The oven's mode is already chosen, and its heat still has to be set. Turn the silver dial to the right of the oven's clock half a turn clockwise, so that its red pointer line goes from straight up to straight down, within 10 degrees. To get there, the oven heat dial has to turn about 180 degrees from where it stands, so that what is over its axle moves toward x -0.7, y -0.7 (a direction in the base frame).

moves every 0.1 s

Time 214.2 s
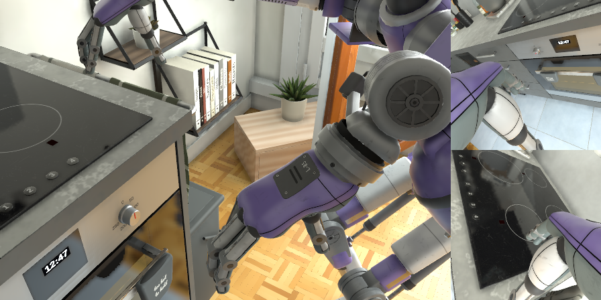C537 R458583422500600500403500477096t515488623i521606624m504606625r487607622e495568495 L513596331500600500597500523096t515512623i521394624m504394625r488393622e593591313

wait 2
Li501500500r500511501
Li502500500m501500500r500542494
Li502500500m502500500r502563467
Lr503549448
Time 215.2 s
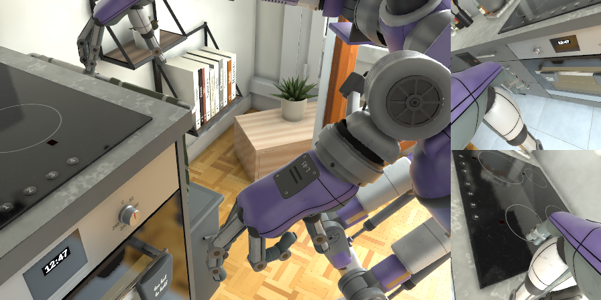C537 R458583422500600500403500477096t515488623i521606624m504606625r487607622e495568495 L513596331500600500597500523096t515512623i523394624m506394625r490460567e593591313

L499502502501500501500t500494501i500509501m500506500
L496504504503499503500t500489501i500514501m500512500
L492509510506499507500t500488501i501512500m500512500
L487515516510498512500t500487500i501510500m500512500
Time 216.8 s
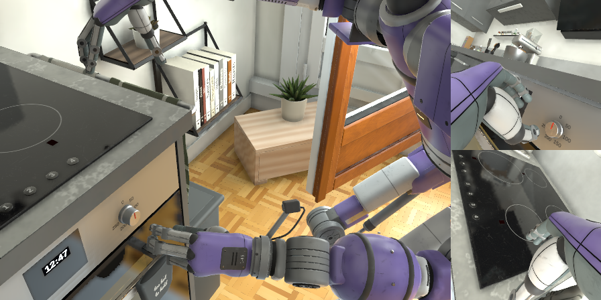C537 R458583423500600500403500477096t515488623i521606624m504606625r487607622e495568495 L476634375418521554556551565040t515480624i523425625m506425625r490460566e601650368

L484514516510497512500
L486511513508498510500
L490507509506499507500
L494504505504499504500
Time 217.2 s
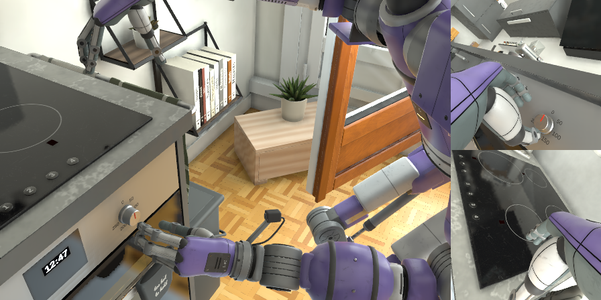C537 R458583422500600500403500477096t515488623i521606624m504606625r487607622e495568495 L470639380415504553547550572044t515482624i523424625m506424626r490460566e594649363

L497501503502499502500
L499500502
hold
hold
L499500500
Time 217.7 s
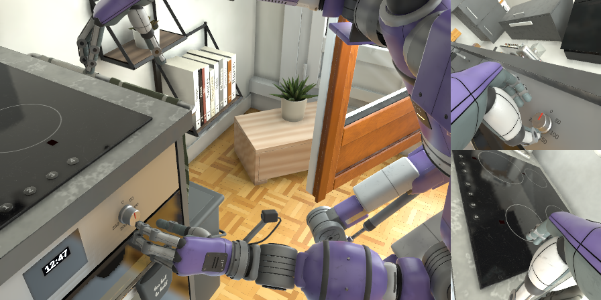C537 R458583422500600500403500477096t515488623i521606624m504606625r487607622e495568495 L469639381415500552545550574044t515482624i523424625m506424626r490460566e593649364

L494500503
L488500507
L485499510
L484499510t500496500i500503500m500503500
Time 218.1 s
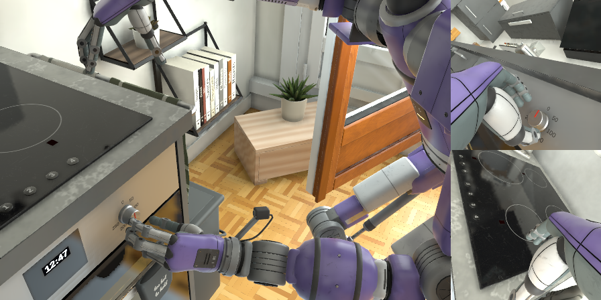C537 R458583422500600500403500477096t515488623i521606624m504606625r487607622e495568495 L465639384415500552545550574044t515482624i523424625m506424626r490460566e589650366

L486499508t500490500i500508500m500509500
L489500507t500487500i500512500m500512500
L493500504t500489500i500512500m500511500
L496500502t501494498i500502499m500502498r500500499
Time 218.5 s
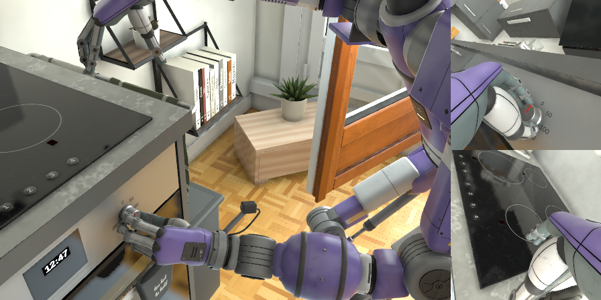C537 R458583422500600500403500477096t515488623i521606624m504606625r487607622e495568495 L460639386415500552545550574025t514474625i523433626m506434626r490460566e584650368

Lt502481493i499505497m500505496r500500497
Lt504469487i498511495m500510494
Lt504469488i498513496m500512495r500500497
Lt503469488i498515496m500513495r500500497
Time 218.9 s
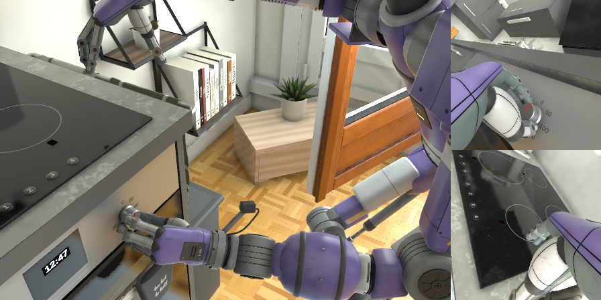C537 R458583422500600500403500477096t515488623i521606624m504606625r487607622e495568495 L460639387415500552545550574023t515472624i523433624m506434624r490460563e584650369

L499499500500500501500
L499499500498500502500r500500497
L499499500494500504500m499514495
L499499500489500507500r500499497
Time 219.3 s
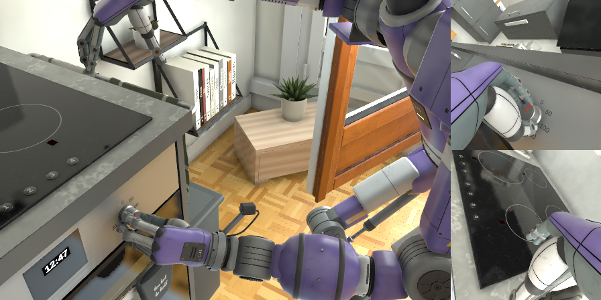C537 R458583422500600500403500477096t515488623i521606624m504606625r487607622e495568495 L460639387415500552544554572023t515472624i523433625m506435624r490459559e583650367

L498499500483501510500
L498498500476501515500
L499498501471500518500m501512495r500499498
L499498501467500521500
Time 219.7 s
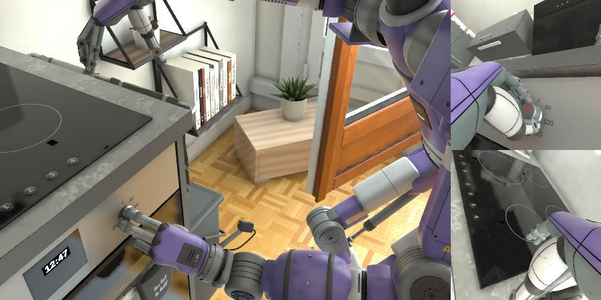C537 R458583422500600500403500477096t515488623i521606624m504606625r487607622e495568495 L460639386414500552531580551022t520471624i523433625m505437624r490458557e577645358

L499498502465501522500t496470488i499516495r500499499
L499498502464501523500
L499498502464501523500
L499499501464501522500
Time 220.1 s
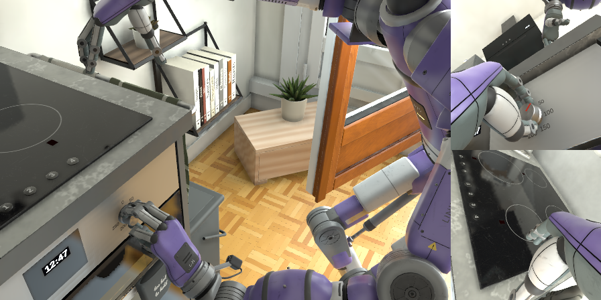C537 R458583422500600500403500477096t515488623i521606624m504606625r487607622e495568495 L460639386414499552501600503022t516471624i524434625m506435625r490457556e567638352

L499499502464501522500
L499499502464500522500t498470488
L499499502464500522500
L499499502464500522500
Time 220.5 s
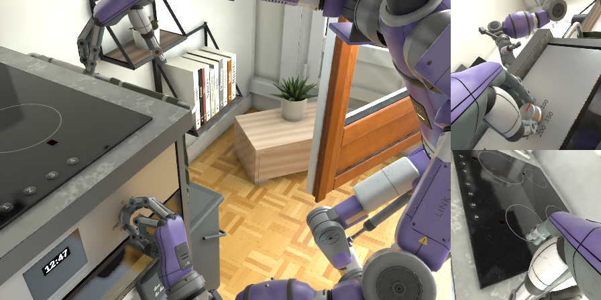C537 R458583422500600500403500477096t515488623i521606624m504606625r487607622e495568495 L460639386414500552471583453022t514471624i524434625m506434625r490457556e559631347

L499499502464500522500
L499500501464500522500
L499500502463501522500
L499500502464500522500
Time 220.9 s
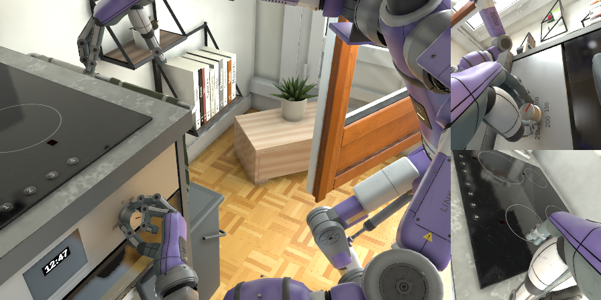C537 R458583422500600500403500477096t515488623i521606624m504606625r487607622e495568495 L460639386415500552451537421022t515472624i524434625m506435625r490457556e557623340

L499501502465500522500
L499500501464500522500e504478480
L499500501466500520500
L499500501471500518500
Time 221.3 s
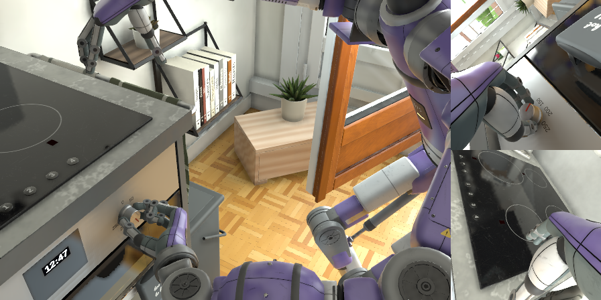C537 R458583422500600500403500477096t515488623i521606624m504606625r487607622e495568495 L460638387415500552449478417022t515471624i524434625m506435625r490457556e559615332

L499501501478500514500
L499501501484500510500
L499501501490500506500
L499501501495500503500
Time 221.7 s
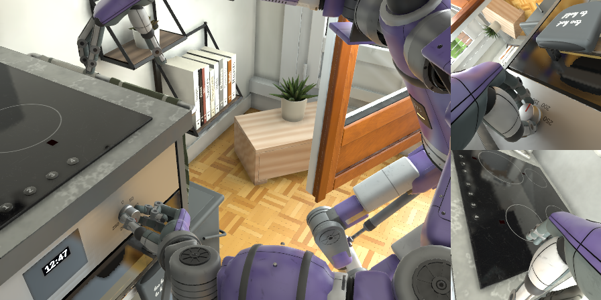C537 R458583422500600500403500477096t515488623i521606624m504606625r487607622e495568495 L460638387415500552454451426022t513471624i524434625m506434625r490457556e561611329

Lt503470488
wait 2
Lt502484495i498507498m500507497
Lt499500500i500501500m500501500
Lt500501500i500499500m500499500
Lt500501500i500499500m500498500
Lt500501500i500498500m500497500
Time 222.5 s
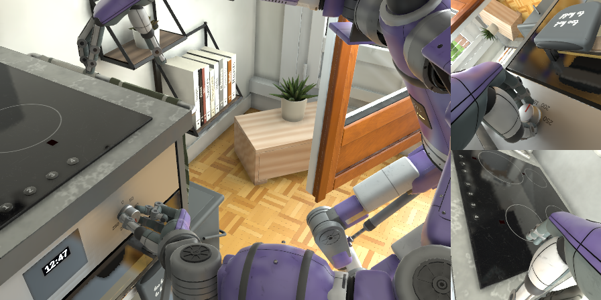C537 R458583422500600500403500477096t515488623i521606624m504606625r487607622e495568495 L460639387415500552455450426027t513474624i524433625m506433625r490457556e561611329

Lt500502500i500497500m500497500
hold
Li500499500
L503500498t501506500i500495500m500495500r500501503
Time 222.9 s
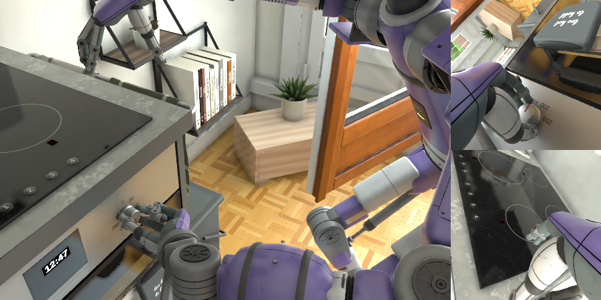C537 R458583422500600500403500477096t515488623i521606624m504606625r487607622e495568495 L460639387415500552455450426031t513476624i524430625m506430625r490457556e560611329

L509500495t502511500i500489500m500490500r500502506
L518500488t502516500i500485500m500485500r500502506
L527500482t501517500i499483500m500483500r500501506
L533499479t500518500i499483500m500483500
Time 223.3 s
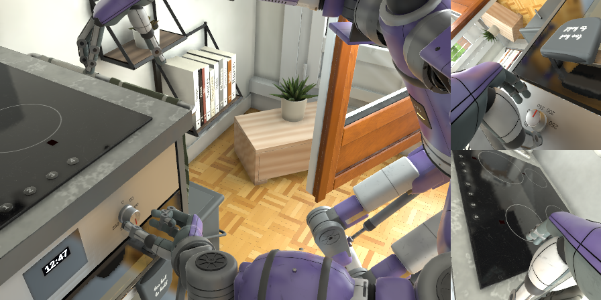C537 R458583422500600500403500477096t515488623i521606624m504606625r487607622e495568495 L467639382415500552455450426063t515492624i524414625m506414625r490460563e568610325

L536500478500500500500t500517500i499484500m500483500r500500503
L531500481t500514499m500485500
L522500486i500494499
L512500492i500496499
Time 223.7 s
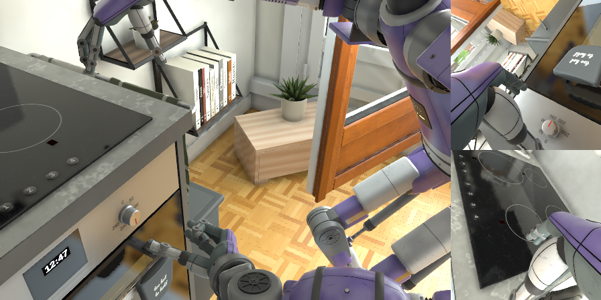C537 R458583422500600500403500477096t515488623i521606624m504606625r487607622e495568495 L480639375415500552455450426096t515511623i523397625m506394625r490460566e580606320

L505500496
hold
L500500500
hold
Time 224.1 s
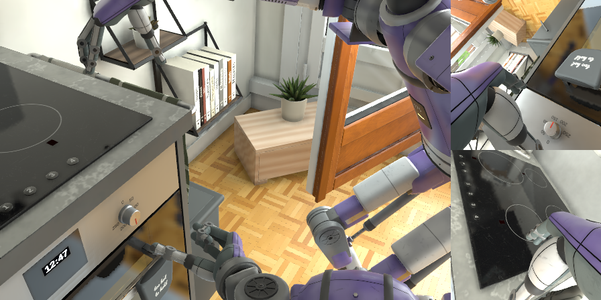C537 R458583422500600500403500477096t515488623i521606624m504606625r487607622e495568495 L481639374415500552455450426096t515512623i523394624m506394625r490460566e581606319

hold
hold
hold
hold
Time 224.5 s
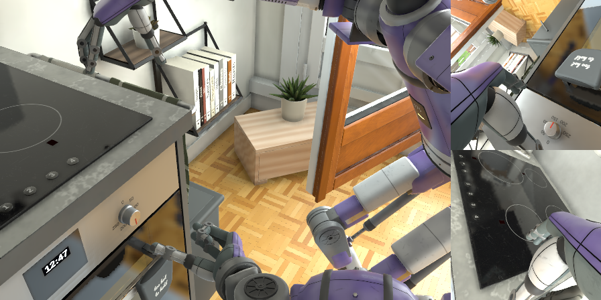C537 R458583422500600500403500477096t515488623i521606624m504606625r487607622e495568495 L481639374415500552455450426096t515512623i523394624m506394625r490460566e581606319

hold
hold
hold
hold
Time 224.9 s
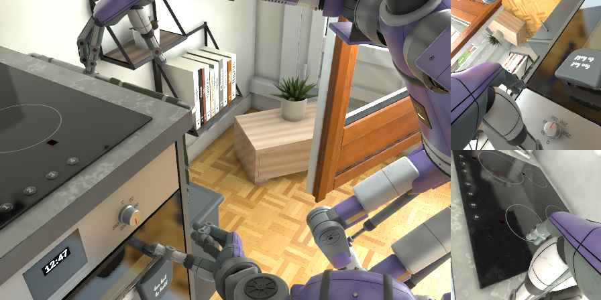C537 R458583422500600500403500477096t515488623i521606624m504606625r487607622e495568495 L481639374415500552455450426096t515512623i523394624m506394625r490460566e581606319

done
